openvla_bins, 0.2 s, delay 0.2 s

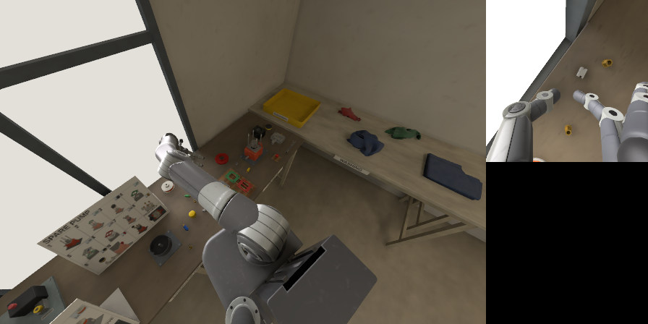R -417 -6 1190, 4 40 92, 100 7 -7, 23, tips 0 -24 176, 30 122 159, 0 22 178, -30 122 159. Base. Camera 1786, 0 -60 -80

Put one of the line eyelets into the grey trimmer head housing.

140 115 133 133 138 144 40 128 128 128 128 128 128 128 128 128 128 128 128 128 128 128
